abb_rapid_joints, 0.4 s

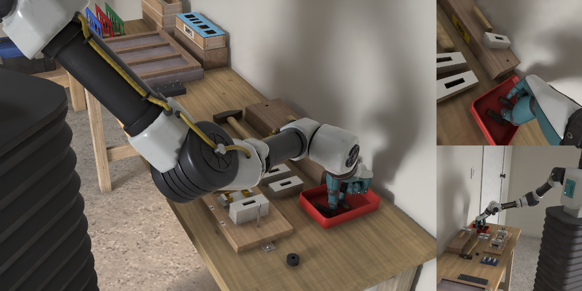R joints 4 41 67 43 -40 -2, 421 -571 820, 0 0 -100, 97 -24 0, 13, tips 15 27 124, 15 67 126, 7 43 70, -10 40 63, -22 39 57. Torso joints 462. Base. Camera -444 -652 1504, 77 32 -55, 40 -92 1
MoveAbsJ [4.0,41.4,67.2,43.3,-39.8,-1.7], vmax, fine, tool0;
g_MoveTo 13.1;
Set_thumb [14.9,27.2,124.4];
Set_index [15.3,67.3,125.7];
Set_middle [6.7,43.4,69.7];
Set_ring [-9.7,40.3,63.0];
Set_little [-21.8,39.4,56.7];
Set_torso [461.9];
Set_base [0.0,0.0,0.0];

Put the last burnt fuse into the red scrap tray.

MoveAbsJ [-0.5,45.8,76.6,43.7,-43.1,4.2], vmax, fine, tool0;
g_MoveTo 13.0;
Set_thumb [15.0,27.3,124.4];
Set_index [15.0,66.3,125.7];
Set_middle [5.7,43.7,72.5];
Set_ring [-9.7,40.4,65.8];
Set_little [-20.8,39.4,58.7];
